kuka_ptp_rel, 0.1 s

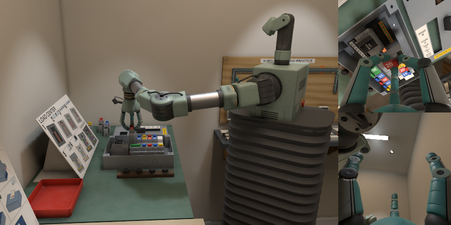R joints -19 21 -11 136 -151 -77 -24, 205 -203 345, -1 15 99, 90 -43 7, 142, tips 0 -82 147, 71 41 147, -71 41 147. L joints 77 40 -63 73 -141 118 -63, 610 299 140, 9 -13 -99, 60 -79 16, 22, tips 0 18 146, 17 -10 146, -16 -9 146. Torso joints 387. Base. Camera -259 1302 604, 52 -80 -29, -84 -55 1

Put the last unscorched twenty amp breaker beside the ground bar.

L: PTP_REL {A1 -0.54, A2 -0.05, A3 0.04, A4 0.11, A5 0.03, A6 -0.58, A7 0.36}
L: GRIP(7.2)
